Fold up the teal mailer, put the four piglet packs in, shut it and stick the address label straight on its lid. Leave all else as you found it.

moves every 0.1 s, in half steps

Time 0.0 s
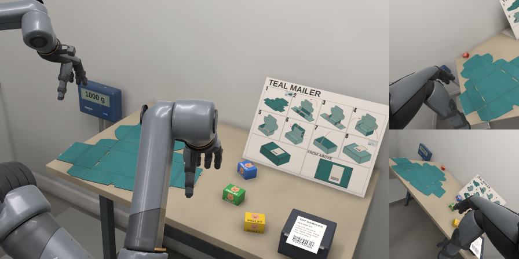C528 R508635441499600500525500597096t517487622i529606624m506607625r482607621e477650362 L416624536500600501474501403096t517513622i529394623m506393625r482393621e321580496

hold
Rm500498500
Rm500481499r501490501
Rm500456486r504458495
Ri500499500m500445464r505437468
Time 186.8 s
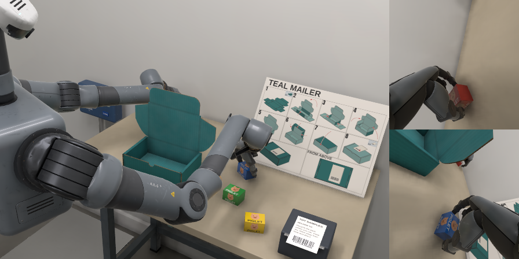C528 R552692545528595514464496593043t517506623i527587625m506544575r487540566e502654443 L484691644483588544411506454033t517488623i527420625m506456575r487460567e405641552

Rt500502500i500496500 Lt500497500i500503500
Rt500507500i499494500 Lt500495500i499505500
Rt500509500
Rt500503500i499495500 Lt500496500i499505500
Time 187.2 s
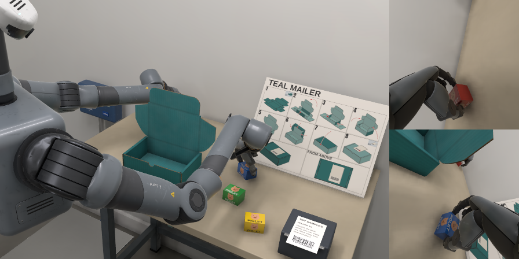C528 R552691545528595514464496593035t517511623i527582625m506544575r487540566e502654443 L484691644483588544411506454028t517484623i526424625m506456575r487460567e405641552

Rt500502500i500496500 Lt500497500i500505500
Rt500499500i500498500 Lt500497500
Rt501505500i500495500m500500498r500500499 Lt500501500i500501500
Rt501509499i499492499m500500497r500500497 Lt501496499i500504499m500500499r500500499
Rt501510499m500500497 Lt501492499i500508499m500500497r500500497
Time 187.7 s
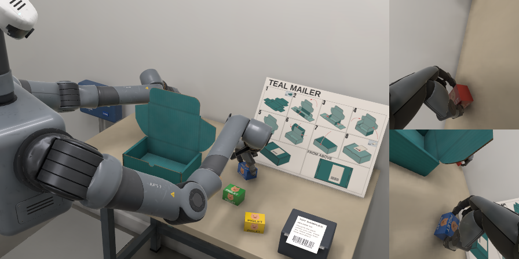C528 R552691545528595514464496593033t517512623i526579625m506544573r487540565e502654443 L484691644483588544411506454025t517483623i526427625m506456575r487460567e405641552

Rt501512499i499489499m500500497r500500497 Lt501489499i499509498
Rm500500497r500500497 Lm500500497r500500497
Rm500500497r500500497 L500500500t501489499i499510498m500500497r500500497
R500494500m500500497r500500497 L500494500m500500497r500500497
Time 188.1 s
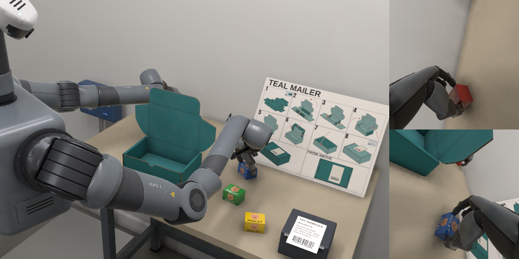C528 R552691545528595514464496593031t516513623i526578625m506544569r487540561e502654443 L484691644483588544411506454022t516481623i526428625m506456571r487460563e405641552

R500466500m500500497r500500497 L500466500m500500497r500500497
R500434500 L500436500
R498418501t501510499m500500497r500501498 L500420500i499511498m500500497r500500497
R497424499 L499424498
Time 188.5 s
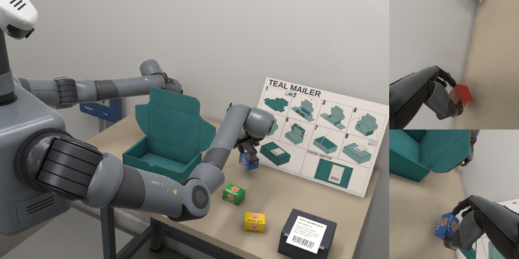C528 R552682545528595514464496593031t516513623i526578625m506544567r487540558e504651443 L484682644483588544411506454022t516480624i526428625m506456568r487460560e402638555

R500452500t502509500i499491499m500501498r500501499 L500452500498500501500m500500497r500499498
R500486500m500501498r500501499 L500484500
Rt502508500r500501499 Lt502491498i499510498m500499498r500499499
Rr500502499 Li499509498m500499498r500499499
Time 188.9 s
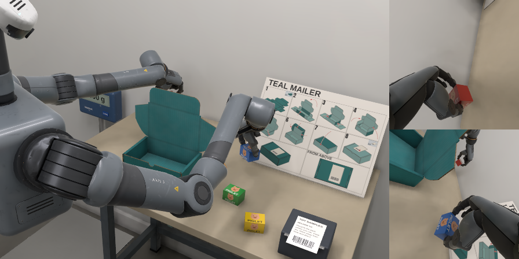C528 R552674545528595514464497593032t516513624i526578625m506545563r487542557e505649443 L484673644483588544411505454022t516480624i526428625m506455565r487459558e402636556

Lt502491499r500499499
Rt501510499 Lt502490499i499510498r500499499
R498498501
R498498501 L498498501
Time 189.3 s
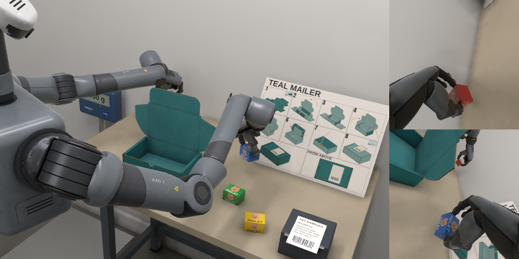C528 R552674545528595514464496593032t516513624i526578625m506545563r486543556e505649443 L484673644483588544411505454023t516481624i526428625m506455563r486457557e402636556

hold
Rt502508499
L499500498
Ri499492499
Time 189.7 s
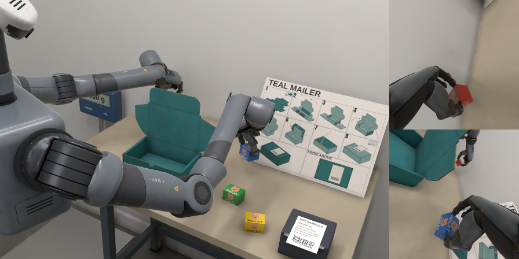C528 R552674545528595514464496593032t516513623i526578625m506545563r486543556e505649443 L484673644483588544411505454023t516481624i526428625m506455563r486457556e401636556

R492486484500490500500 L490490484496506499500e468500512
R479462459500472500500 L470470458489516498500
R467458433500464500500 L447464436487522498500
R457478416498466501500 L433476426489522498500
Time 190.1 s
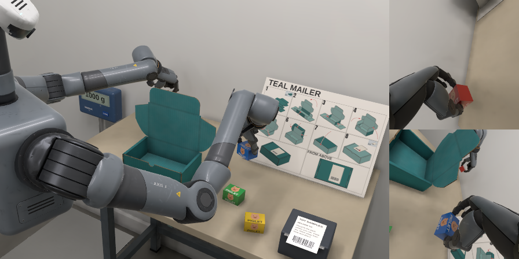C528 R548668537526595519449496586032t516513623i526578625m506545563r486543556e507650437 L478669636488591540407504463023t516481624i526428625m506455563r486457556e388638560

R446498415498468501500 L428494424489518498500
R433506426499468503500 L429502426487516498500
R419508453499470503500 L427502428487518500500
R409506488498474501500 L427500426487518500500
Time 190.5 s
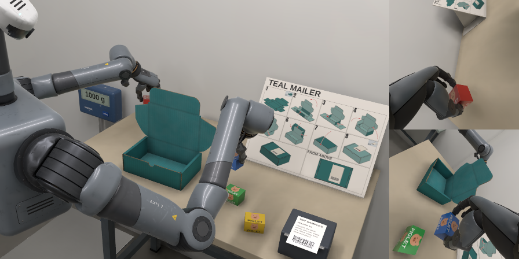C528 R534668522521595525431496572032t516513623i526578625m506545563r486543556e505658424 L463668620494594534403503476023t516481624i526428625m506455563r486457556e364642559

R402506518496480501500 L427500426487516498500
R404506539497484503500 L427502428487516498500
R409506550499486503500 L429502426487518500500
R413506555501486502500e479510542 L430502423487518500500
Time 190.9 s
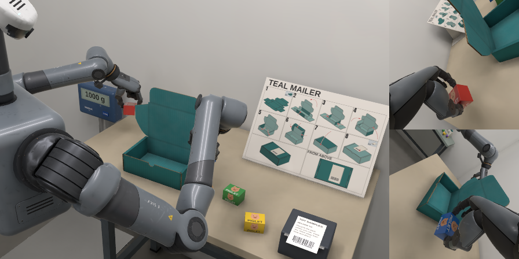C528 R513669529517595526422497563032t516513623i526578625m506545563r486543556e502661428 L447669604499596527401502488023t516481624i526428625m506455563r486457556e344640554

R413504555500488500500e476508545 L439500418487524500500
R413506553500488500500 L452500413485532501500
R423516547500490500500 L466498406484540504500
R443538537500492500500 L482498402484546504500
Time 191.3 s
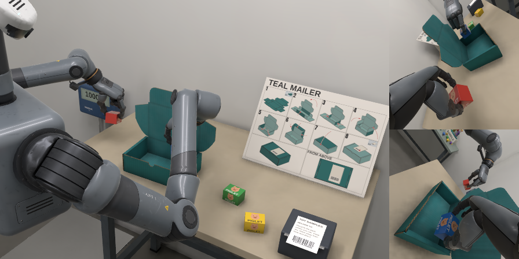C528 R495671540515595527417497555032t516513623i526578625m506545563r486543556e497662437 L436669585503598518401501510023t516481624i526428625m506455563r486457556e330636547

R466554523503494501500 L496498400484552504500
R486562507 L504500399483556506500
R498562501 L508498421487546505500
R506556500500500500500 L505498462
